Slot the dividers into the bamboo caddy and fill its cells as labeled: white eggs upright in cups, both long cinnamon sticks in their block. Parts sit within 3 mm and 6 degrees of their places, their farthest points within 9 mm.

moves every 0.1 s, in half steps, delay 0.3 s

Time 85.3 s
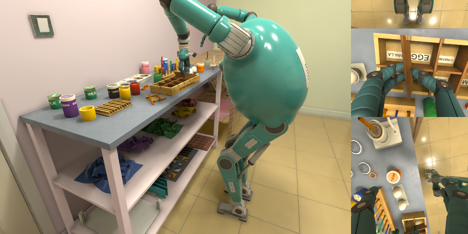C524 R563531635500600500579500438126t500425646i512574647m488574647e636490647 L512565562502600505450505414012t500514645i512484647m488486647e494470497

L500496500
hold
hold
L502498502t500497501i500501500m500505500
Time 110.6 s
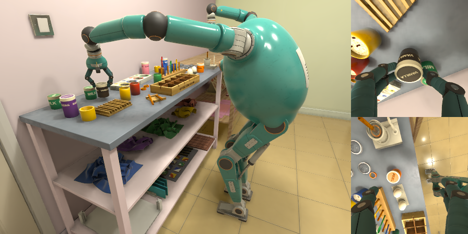C524 R563531635500600500579500438126t500425646i512574647m488574647e636489647 L407558491490594533405500469048t500532645i512468646m488468647e482497445

L582470553e524470473
L588478556e521474479
L587484558500502498500e516480486
L587490558
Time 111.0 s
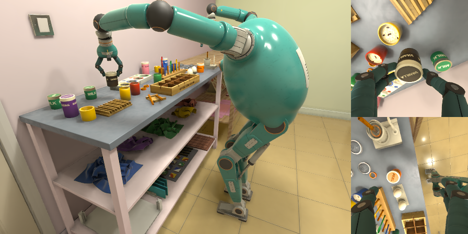C524 R563531635500600500579500438126t500425646i512574647m488574647e636489647 L420548499490594532404500470048t500533645i512468646m488468647e487490438

L589492558500502500500
L590496556500502500500
L589496558502502498500
L589498558
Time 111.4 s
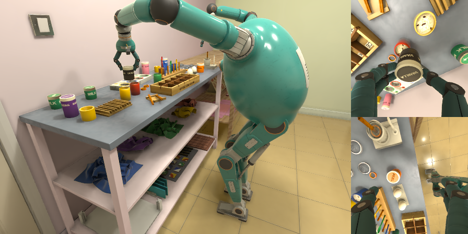C524 R563531635500600500579500438126t500425646i512574647m488574647e636489647 L437544510490594533404500471048t500533645i512468646m488468647e491485434

L587498558500504498500e497478526
L589498558e496474534
L589496558500502500500e495474540
L589496558e494474546
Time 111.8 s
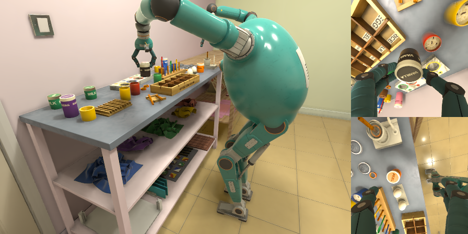C524 R563531635500600500579500438126t500425646i512574647m488574647e636490647 L460543524490594533404500472048t500533645i512468646m488468647e491483436

L587498558e493474554
L587500558500502498500e494474560
L589500558e497472566
L589502558500502500500e501472573
